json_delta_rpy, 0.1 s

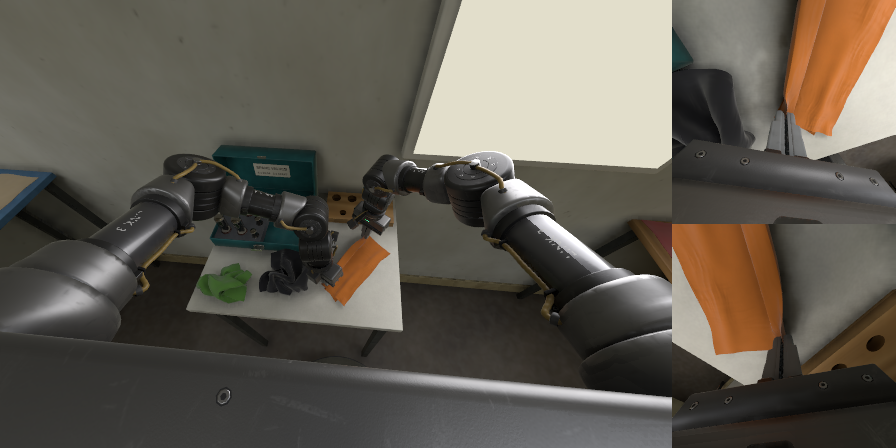R 585 -57 28, 0 8 -100, 55 84 6, 2. L 407 62 28, 0 -8 -100, -55 -83 7, 2. Base. Head 5 55. Camera 122 6 740, 57 5 -82, 9 -100 0

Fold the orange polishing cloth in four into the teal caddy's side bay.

{"right": {"position": {"x": 1.8, "y": 2.6, "z": -1.6}, "rotation": {"roll": -0.4, "pitch": 0.0, "yaw": 0.0}, "grip": 0.00}, "left": {"position": {"x": 2.0, "y": 2.4, "z": -1.8}, "rotation": {"roll": 0.2, "pitch": 0.0, "yaw": 0.2}, "grip": 0.00}}
